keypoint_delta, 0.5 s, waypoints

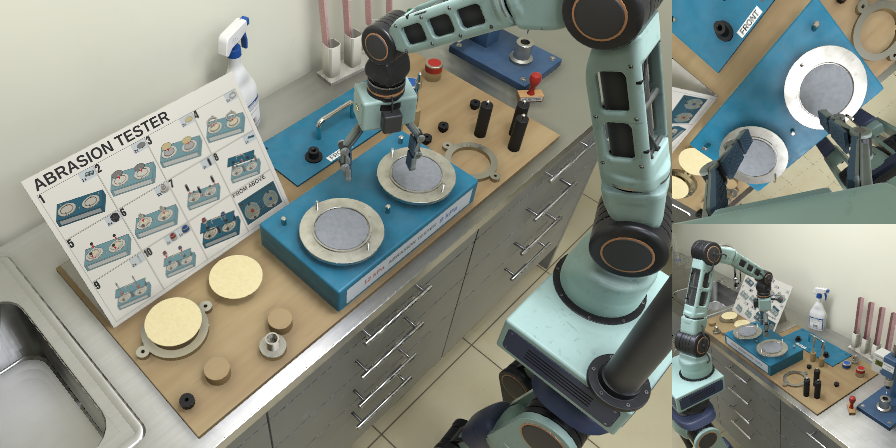R 92 840 850, 1 100 -1, 97 -1 24, 112. Base. Camera 1002, 1 76 65, 100 -1 0

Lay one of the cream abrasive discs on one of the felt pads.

R333526400501499499501499499 B500500500
